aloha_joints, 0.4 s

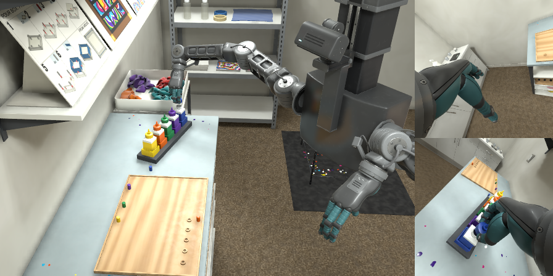R joints 61 106 -84 48 147 -87 -105, 207 -804 161, 0 -1 -100, 76 65 0, 27, tips 15 26 124, 24 67 125, 6 68 125, -10 43 56. L joints 83 79 -48 123 82 -93 41, 452 339 378, 1 0 -100, -100 0 -1, 96, tips 15 12 123, 21 -106 124, 4 -106 125, -13 -107 122. Torso joints 505. Base. Camera 1149 761 1103, -49 -69 -54, -81 58 0
[1.447, 1.372, -0.832, 2.147, 1.439, -1.623, 0.719, 1.00, 0.015, 0.012, 0.123, 0.021, -0.106, 0.124, 0.004, -0.106, 0.125, -0.013, -0.107, 0.122, 1.065, 1.858, -1.468, 0.844, 2.568, -1.524, -1.833, 0.28, 0.015, 0.026, 0.124, 0.024, 0.067, 0.125, 0.006, 0.068, 0.125, -0.010, 0.043, 0.056, 0.505, 0.000, 0.000, 0.000]

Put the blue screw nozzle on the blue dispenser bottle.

[1.446, 1.373, -0.832, 2.147, 1.439, -1.623, 0.719, 1.00, 0.015, 0.012, 0.123, 0.021, -0.106, 0.124, 0.004, -0.106, 0.125, -0.013, -0.107, 0.122, 1.065, 1.856, -1.476, 0.846, 2.568, -1.513, -1.834, 0.12, 0.017, 0.045, 0.119, 0.022, 0.057, 0.122, 0.006, 0.059, 0.122, -0.010, 0.043, 0.056, 0.505, 0.000, 0.000, 0.000]
